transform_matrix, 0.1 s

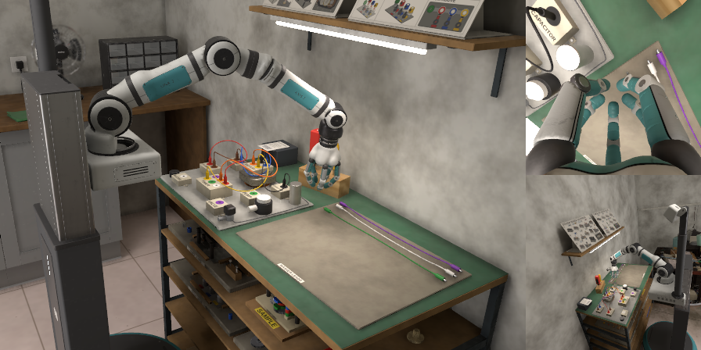R 701 -175 114, -1 18 -98, 4 -98 -18, 27, tips 0 -21 147, 20 -6 146, 13 17 146, -13 18 147, -21 -6 147. Base. Camera -353 -1459 817, 50 78 -38, 85 -53 2
matrix: 0.999 0.040 -0.006 0.701 0.040 -0.982 0.183 -0.175 0.002 -0.184 -0.983 0.114; gripper: 0.027; thumb: 0.000 -0.021 0.147; index: 0.020 -0.006 0.146; middle: 0.013 0.017 0.146; ring: -0.013 0.018 0.147; little: -0.021 -0.006 0.147
base: 0.000 0.000 0.000

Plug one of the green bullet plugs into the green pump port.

matrix: 1.000 0.014 -0.002 0.722 0.014 -0.983 0.184 -0.204 0.001 -0.184 -0.983 0.077; gripper: 0.028; index: 0.021 -0.006 0.147; middle: 0.013 0.018 0.147; little: -0.022 -0.007 0.147
